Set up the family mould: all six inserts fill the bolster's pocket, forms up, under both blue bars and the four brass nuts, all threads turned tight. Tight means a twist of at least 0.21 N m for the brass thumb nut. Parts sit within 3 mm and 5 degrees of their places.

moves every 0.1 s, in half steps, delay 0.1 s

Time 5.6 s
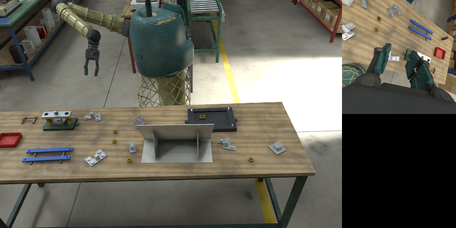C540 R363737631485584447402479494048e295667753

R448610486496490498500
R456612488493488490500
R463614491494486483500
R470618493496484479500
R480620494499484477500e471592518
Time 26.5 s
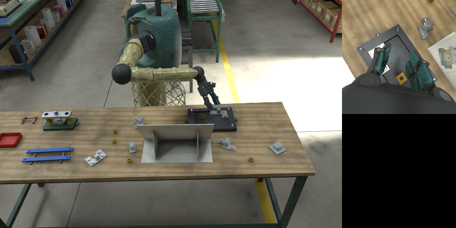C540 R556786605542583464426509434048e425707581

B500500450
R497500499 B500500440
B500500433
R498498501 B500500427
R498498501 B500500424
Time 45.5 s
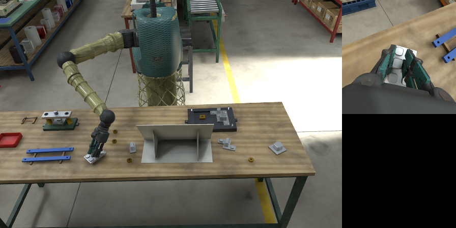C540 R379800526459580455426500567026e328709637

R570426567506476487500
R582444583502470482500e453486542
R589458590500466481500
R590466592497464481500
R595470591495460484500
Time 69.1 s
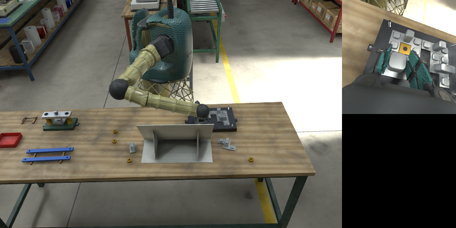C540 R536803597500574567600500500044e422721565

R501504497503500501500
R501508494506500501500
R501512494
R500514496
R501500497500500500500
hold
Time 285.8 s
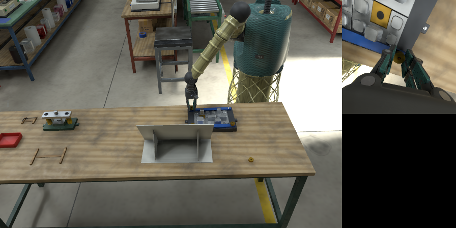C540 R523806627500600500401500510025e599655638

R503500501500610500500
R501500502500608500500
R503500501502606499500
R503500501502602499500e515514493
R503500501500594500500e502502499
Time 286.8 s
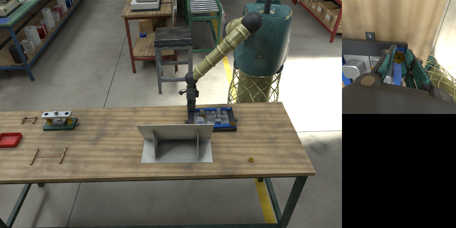C540 R523806627499600500530500595025e609664633

R503500501499590498500e494498502
R503500501499590498500e494498502
R503500501500592500500e500502500
R502500499500590500500e492496503
R502500499499590498500
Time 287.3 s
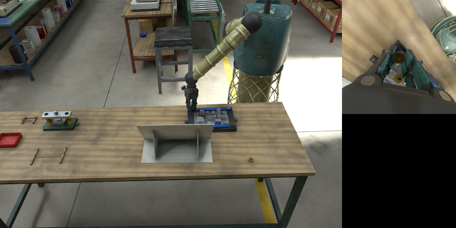C540 R523806627499600500594501533025e609663633

R503500501499590498500e494498502
R502500499500592500500e494498502
R503500501499590498500e496502500
R502500499499590498500e497496502
R502500499500590500500e502504499
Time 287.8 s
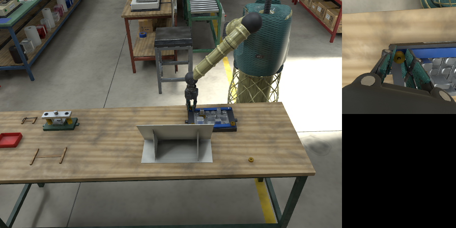C540 R523806627499600500591501459025e609664633

R503500501499590498500e492496503
R502500499499588498510e496498500
R501502502499560498509e494498502
R501500502e483488506
R500498500500472500500e458462520
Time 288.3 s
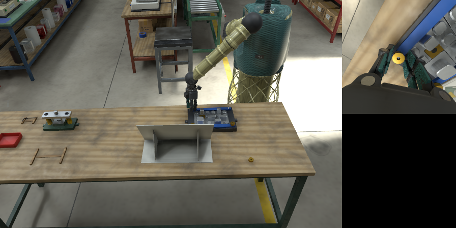C540 R524806627499600500538500408034e609664633

R500498500500428500500e446452528
R500500500500404500500e446458528
R500498500500396500500e446460528
R502498499500394500500e442458533
R503498501500392500500e437460536
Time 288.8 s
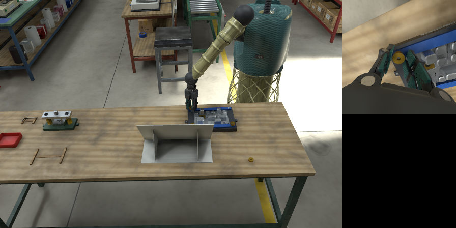C540 R523806627499600500590500456034e593651641

R501498502500396500500e439464535
R500498500501404502500
R500500500501406502500
R502500499500400500500e444478534
R500498500500394500500e433474541
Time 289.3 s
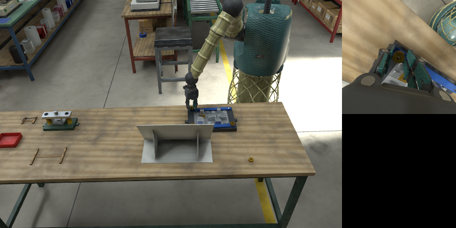C540 R524806627499600500592501538034e582645647

R498498501500394500500
R501498502500392500500e437482539
R503498498500394500500e438486540
R502498499500394500500
R501500502500396500500
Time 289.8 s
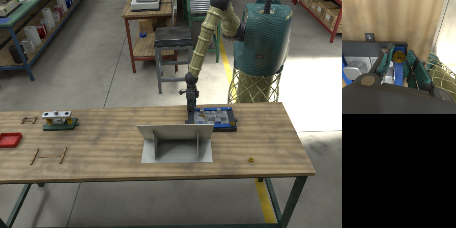C540 R524806627500600500507500600034e562639660

R500500500500396500500
R500500500500398500500
R502498499500398500500
R503498501500398500500
R501500502500398500500
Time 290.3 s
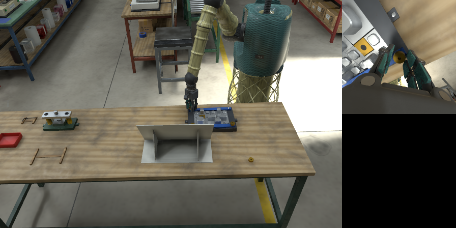C540 R523806627500600500428500569034e558638663

R500500500500398500500
R500500500498396501500
R500498500498396501500
R501498502501398502500
R500500500501398502500
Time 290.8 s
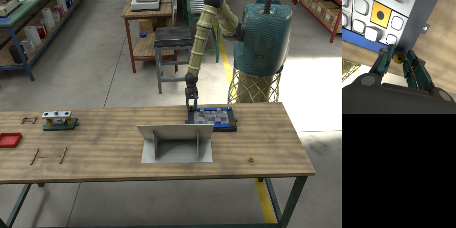C540 R523806627500600500402500480034e558638663

R502500499500398500500
R502500499500396500500
R501498502500396500500
R501498502501398502500
R500500500501396502500
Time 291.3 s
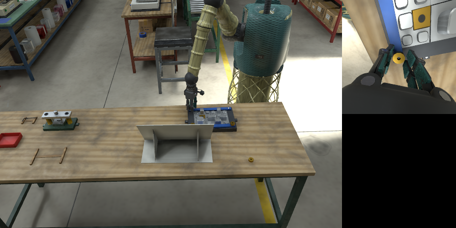C540 R523806627500600500470500405034e558638663

R502500499500398500500
R500500500500398500500
R500498500500412500466
R501498502500450500500
hold
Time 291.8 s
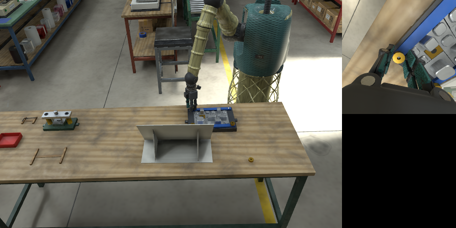C540 R523806627500600500549500413034e558638663

hold
hold
R502500499
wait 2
R502500499500544500500
R502500499500590500500
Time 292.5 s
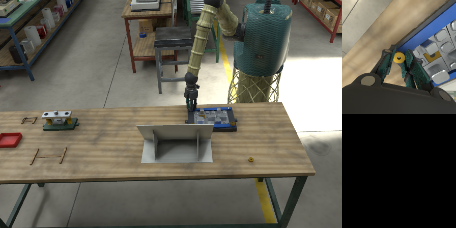C540 R523806627500600500544500410025e560638662

R502500499500608500500
R502500499500610500500
R503500501502610499500
R503500501502608499500
R503500501500608500500
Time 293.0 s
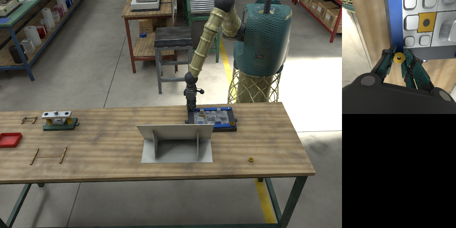C540 R523806627500600500456500410025e572641654

R503500501503606501500
R503500501502606499500
R503502501500608500500
R503502501500608500500
R503502501502608499500
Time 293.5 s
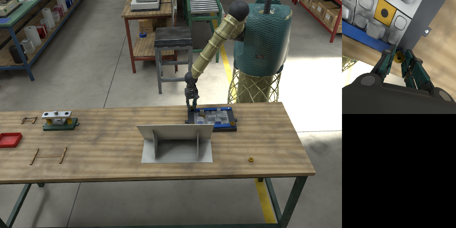C540 R523806627500600499401500489025e591650642

R503502501502608499500e558544467
R503502501502608499500
R503502501502608499500
R503502501500606500500
R503502501500600500500e515514493
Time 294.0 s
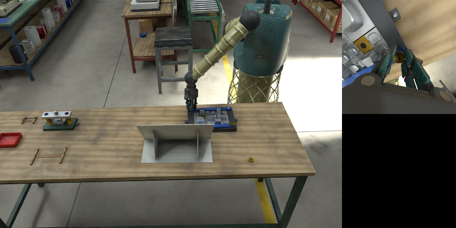C540 R523806627500600499447500585025e609663633

R503502501502594499500e502502499
R501502502502590499500e499504498
R503502501500590500500e496498500
R503502501500590500500e501504497
R503502501499590498500e494496502
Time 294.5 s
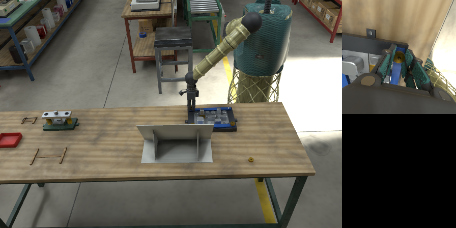C540 R523806627499600500521500598025e609663633

R503502501499590498500e498500501
R503502501499590498500e494498502
R503502501499590498500e494496502
R502502499499590498500e497502499
R502502499499590498500e492496503
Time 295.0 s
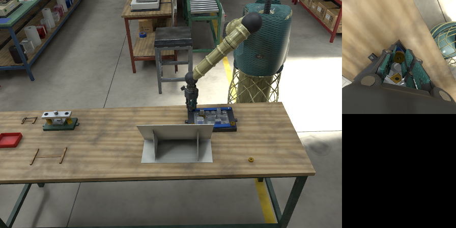C540 R523806627499600500587501549025e609663633

R502502499500586500500e494496502
R503502501499576498500e484488505
R503502501499562498500e473476513
R503502501499554498500e461468518
R502502499499554498500e460468519
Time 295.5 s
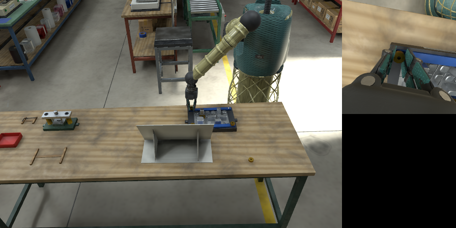C540 R523806627499600500598501481025e607661634

R502502499499554498500e460470519
R502502499499552498500e460472519
R502502499499552498500e471480514
R502502499499554498500e494498502
R502502499499554498500
